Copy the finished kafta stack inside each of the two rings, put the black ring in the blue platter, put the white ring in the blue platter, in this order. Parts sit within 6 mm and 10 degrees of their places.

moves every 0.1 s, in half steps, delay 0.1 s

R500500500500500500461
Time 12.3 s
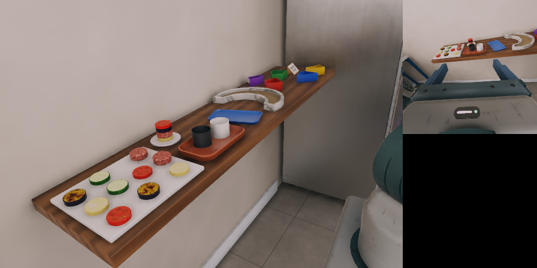C525 R595550395413523544548513587110e594471341

R496504509495498497500
R490512524490494493500
R479520543482488487500
R471524558476484482500
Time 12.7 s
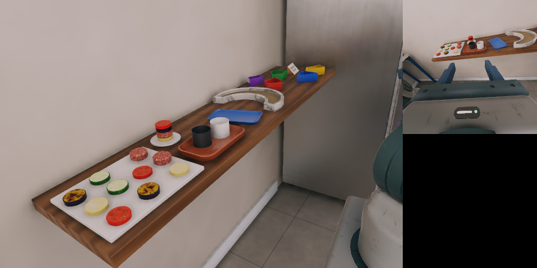C525 R594552398413528541546516587071e594471341

R462526571475482478500
R456526577474482474500
R447528584477484471500
R440530586480486468500
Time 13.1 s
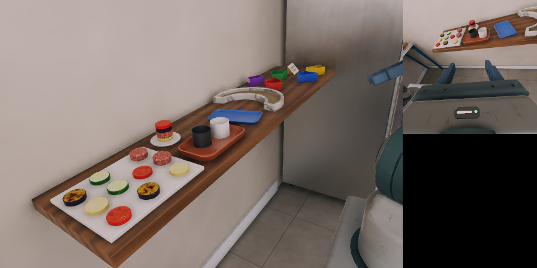C525 R586557412415547523538526589071e593471348

R431532586485488469500
R427530586487490468500
R421530581492492471500e489510543
R416528576496494472500e487510541
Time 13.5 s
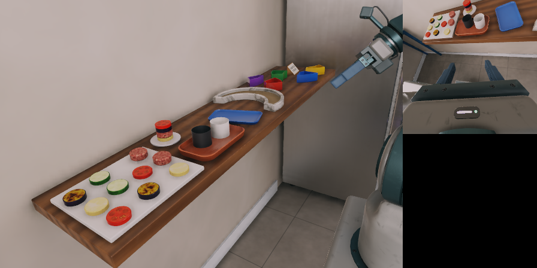C525 R573563430426566509536528589071e590473357

R412528571501494475500
R407528568504494476500
R404528563504496478500
R400526556505498480500
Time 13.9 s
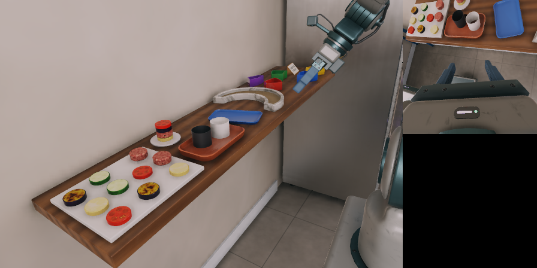C525 R555569444438578506536521591071e587475366

R396526551508498483500
R394526545511496487500
R393528539511498488500e463516538
R391528534513498488500e461516536
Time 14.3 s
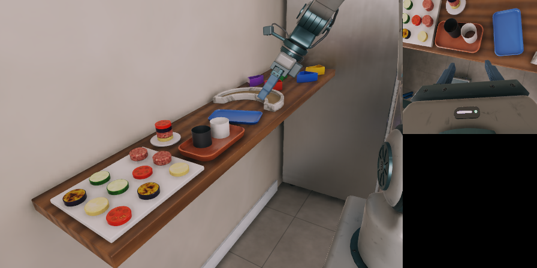C525 R534575455447585509535513593071e579478375

R393526527512498490500
R400524521513498494500
R420524513510500497500
R444518508508500498500
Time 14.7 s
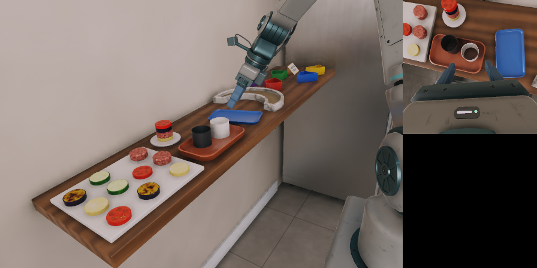C525 R513580460452587515534503594071e571481382

R468510505
R486504502502500499500
hold
hold
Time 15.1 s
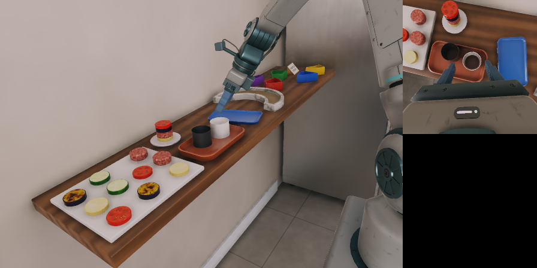C525 R507582461453587517534500594071e566483384

hold
R492520507
R485540513
R480558516
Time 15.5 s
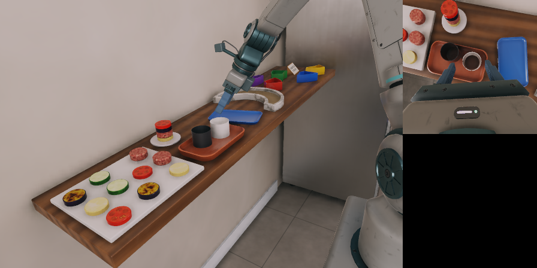C525 R506584462453587517534500594071e566483385

R483560513
R490552507
R497540503
R500522500
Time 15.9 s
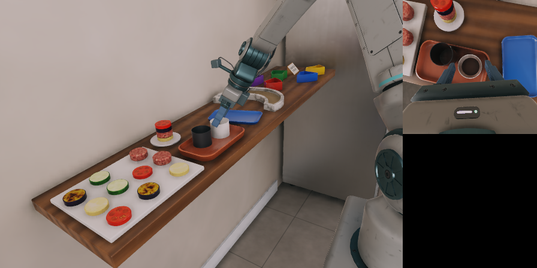C525 R503595464453587517534500594071e564489393

hold
hold
R500500500500500500486
hold
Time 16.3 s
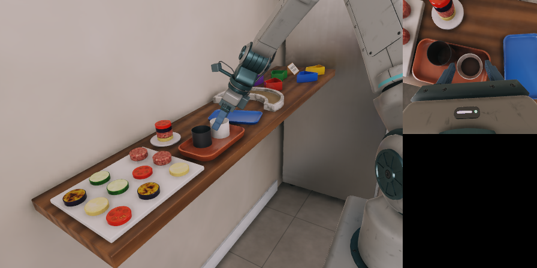C525 R503597464453587517534500594068e564491394

hold
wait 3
R502496493
R505496488
R506498486
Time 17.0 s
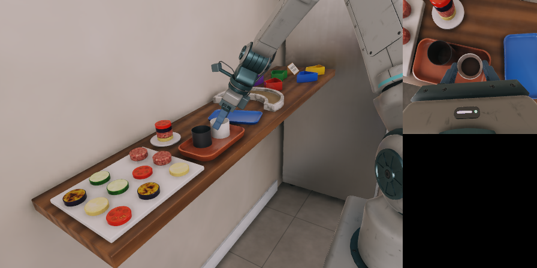C525 R504597463453587517534500594059e565490394

R504502486
R502502493
R501500498500500500512
hold
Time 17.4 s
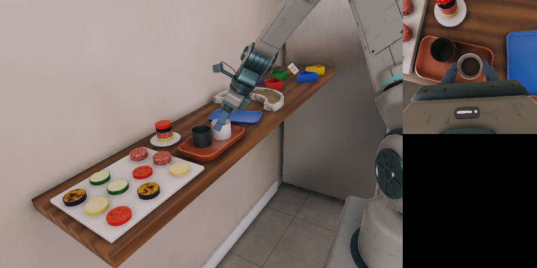C525 R504597461453587517534500594059e565489393

hold
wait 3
R499484498
R497468497
R492460494
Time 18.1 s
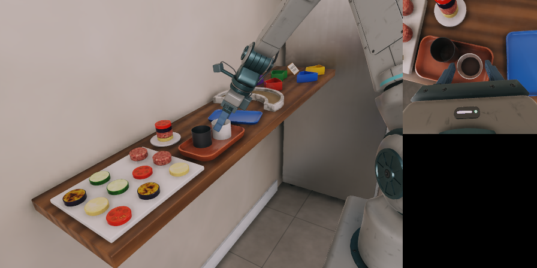C525 R504597461453587517534500594071e565489392

R486464487500498500500e498484480
R475472480500496500500
R465476473500496500500
R454482463499496498500
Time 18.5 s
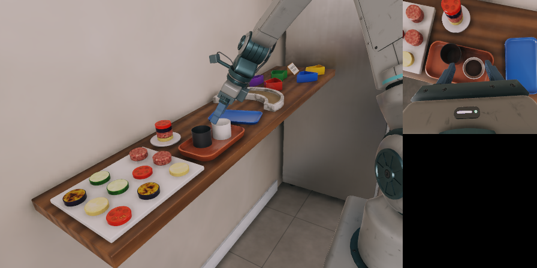C525 R502589459453587517533500594071e565485388

R449488459499494498500
R456500465
R468508476500496500500
R484510488
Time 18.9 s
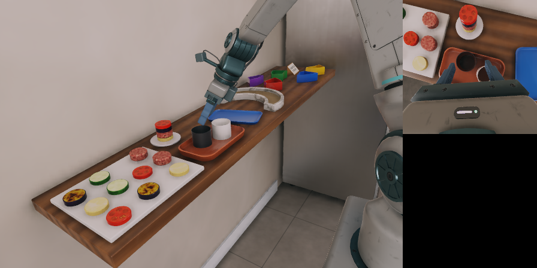C525 R492587452453587515530500595071e560483384

hold
R499500498
hold
hold
R494512502
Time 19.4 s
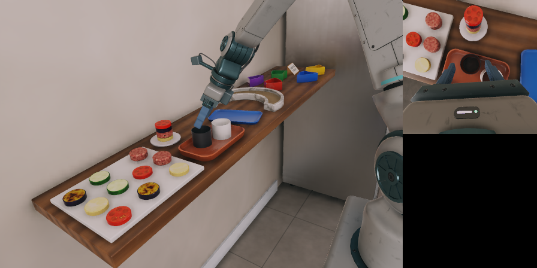C525 R490588450453587514529500596071e558483384

R491524505
R491536505
R497538503
R500532500
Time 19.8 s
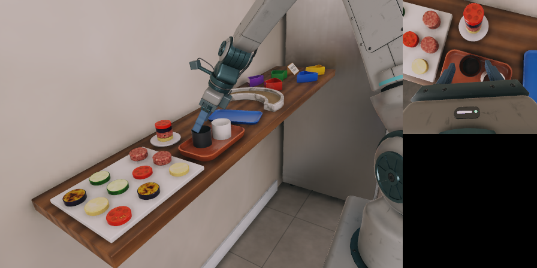C525 R489592451453587514529500596071e557485387

R500524500
hold
hold
hold
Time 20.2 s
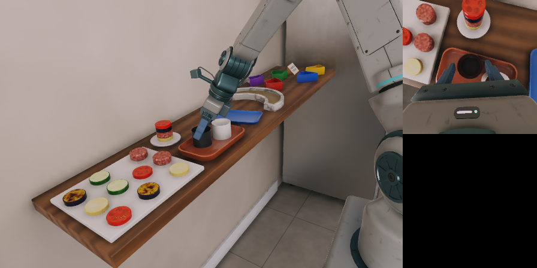C525 R489597451453587514529500596071e557488390

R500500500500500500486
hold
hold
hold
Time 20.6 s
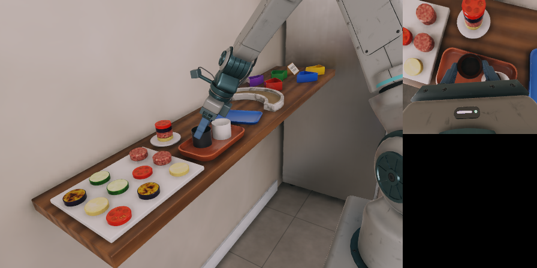C525 R489597451453587514529500596059e557488390

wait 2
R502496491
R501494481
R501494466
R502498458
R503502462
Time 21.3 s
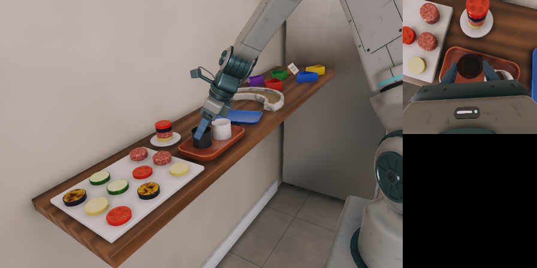C525 R489597447453587514529500596059e558486388

R500506473
R499506488500500500507
R499504496500500500512
hold
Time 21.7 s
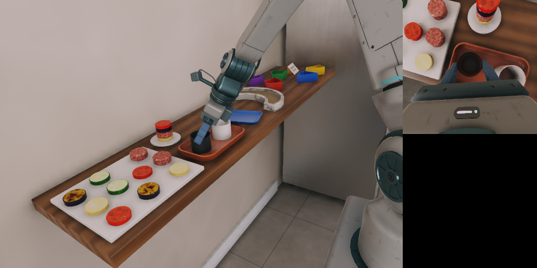C525 R489597442453587515529500596059e559484386

hold
R500500500
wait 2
R497500503
R493500504500500500486
hold
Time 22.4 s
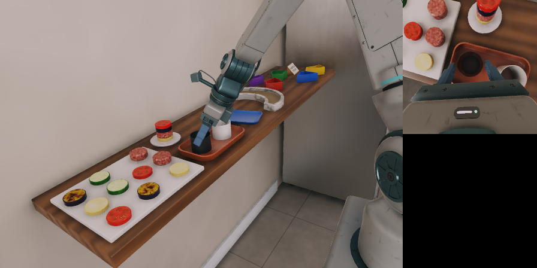C525 R489597442453587515529500596071e558484386

hold
hold
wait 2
R505500496
R509500495
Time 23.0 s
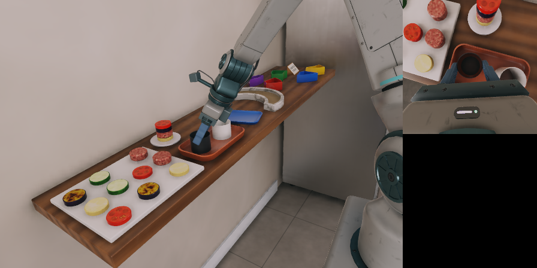C525 R488597442453587515529500596059e558485386

R509500495
R504500499500500500512
hold
hold
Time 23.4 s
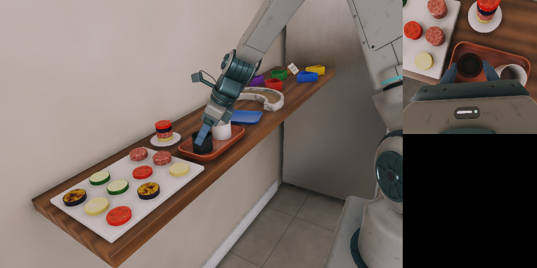C525 R490597441453587515529500596071e559484386

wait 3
R499480498
R497462497500500500497e504484476
R494454487
R488462474
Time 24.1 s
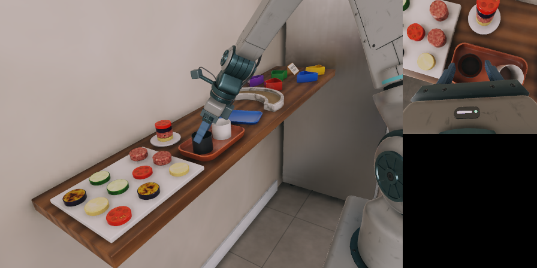C525 R489594441453587515529500596068e559482383

R480474458499498498500
R472486439
R465502421
R459510408498498501500
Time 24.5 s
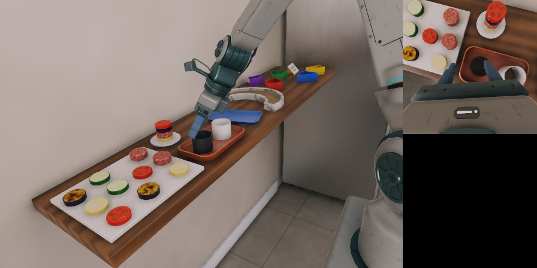C525 R486588434453587514529499596068e557478376

R456516406
R461520415
R472526439
R483530463500498500500
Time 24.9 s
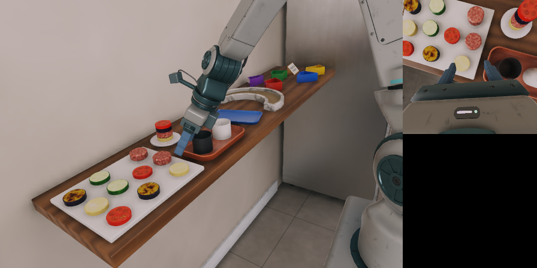C525 R477591416453587514528500596068e553476370

R494522485
R499510496
R500500500
hold
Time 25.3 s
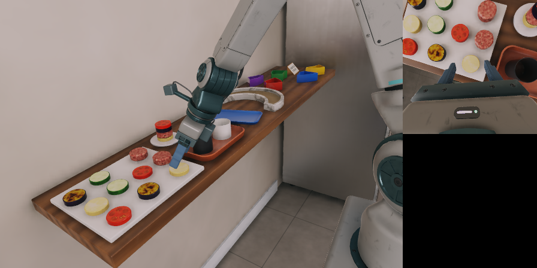C525 R475595411453587513527500596068e551477371

hold
R493510504
R487522506
R485530506
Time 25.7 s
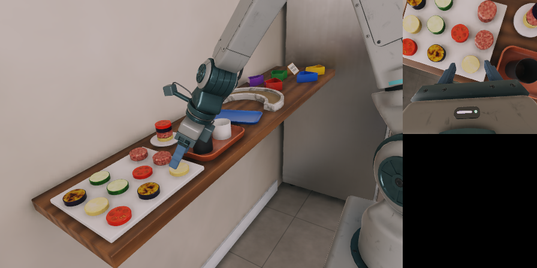C525 R474596411453587513527500596068e550477372

R488530503
R494526502
R498522501
R501512502
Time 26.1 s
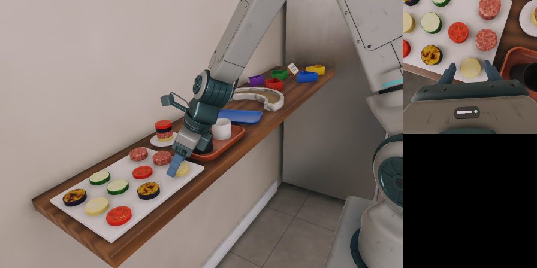C525 R472602412453587513527500596068e547481377

hold
hold
R499500498500500500482
hold
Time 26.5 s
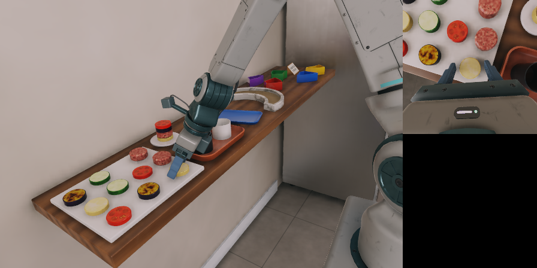C525 R472603412453587513527500596063e547482379

hold
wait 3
R502482501
R503464503
R507450510500502500500
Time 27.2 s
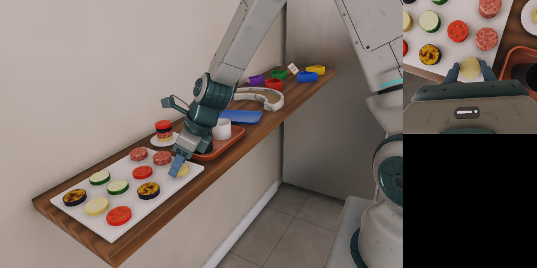C525 R472602412453587513527500596051e547481378

R514448519500504500500e517478464
R524450533500508500500e522480469
R535456542500512500500e521484473
R540468553500516500500e518488482
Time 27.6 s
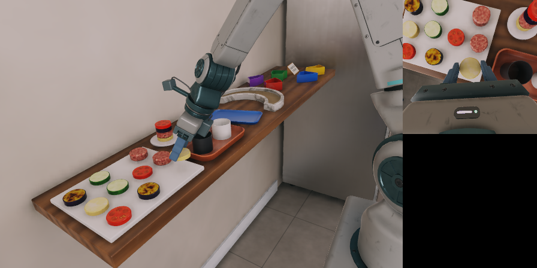C525 R475592416453587514530500595051e551477370

R547476563500520500500e516494491
R555486574500522500500e516498504
R563492582500524500500e516504512
R567496589500524500500e517508522
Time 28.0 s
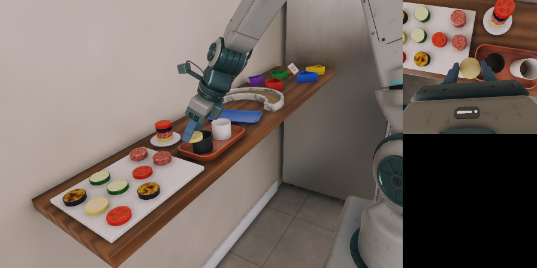C525 R485587428456587520542500591051e554475368

R570498592500522500500
R567500589500520500500
R563504580500520500500
R546508559502518499500
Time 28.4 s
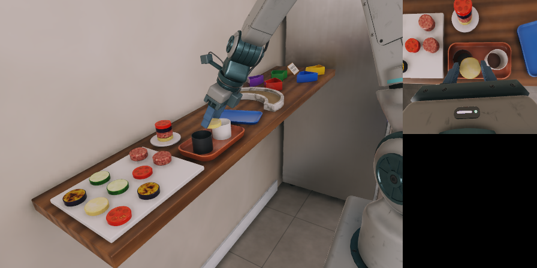C525 R498586445459587527555500583051e557477373

R529514537502514499500
R511510518500508500500
R504504507
hold
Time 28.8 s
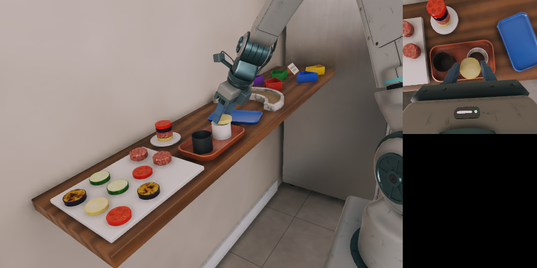C525 R505589454462587531563500577051e558479377

hold
hold
R496502516
R493506533
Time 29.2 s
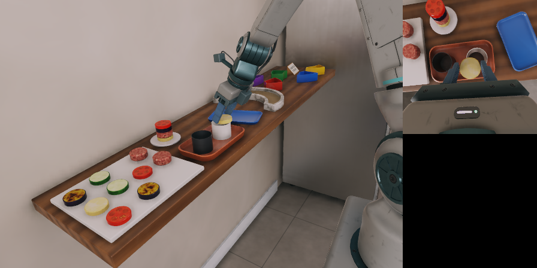C525 R505589454462587531563500577051e558479377

R491510540
R492512536
R495514520
R498518509
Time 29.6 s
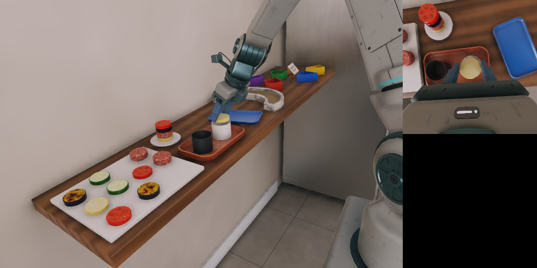C525 R504591462462587531563500577051e556482382

R501514502
R500508500500500500509
hold
hold
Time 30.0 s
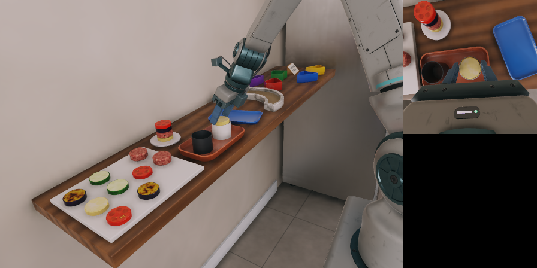C525 R504593462462587531563500577060e556484385

hold
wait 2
R492486494500498500504
R483472484
R460468464500494500500
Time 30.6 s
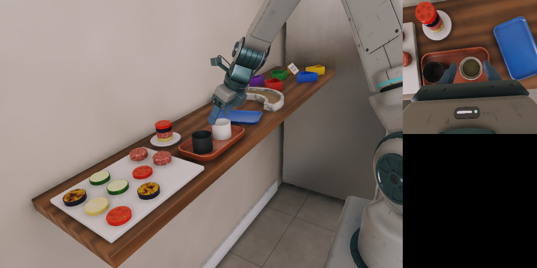C525 R503592462462587530563500578064e555484384

R441476446500490500500
R423482435500486500500e479486471
R417482428502484499500
R416484424500482500500
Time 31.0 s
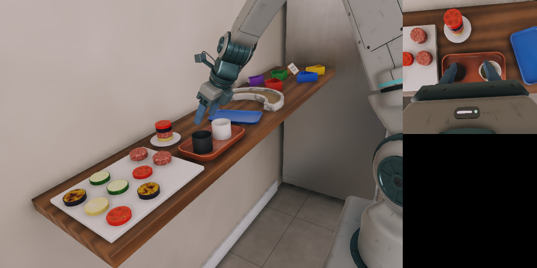C525 R490587451460587528557500582064e552480378

R418484426501482502500
R422490433501482502500
R430498437501482502500
R438508443500482500500
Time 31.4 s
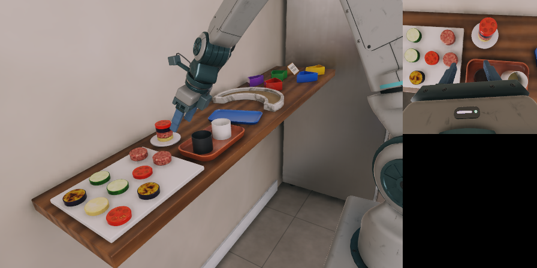C525 R474584437456587523547500589064e546478372

R447518453500482500500
R458528464500482500500
R469538472498484501500
R480542483500488500500
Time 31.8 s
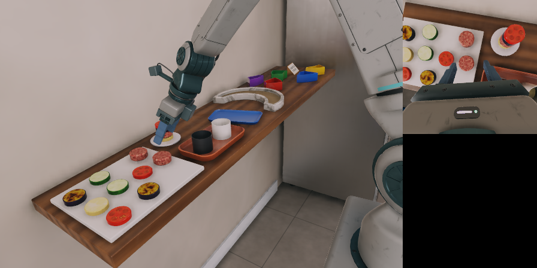C525 R464588428454587518535500594064e542480372

R489540491501490502500
R497526497501494502500
hold
hold
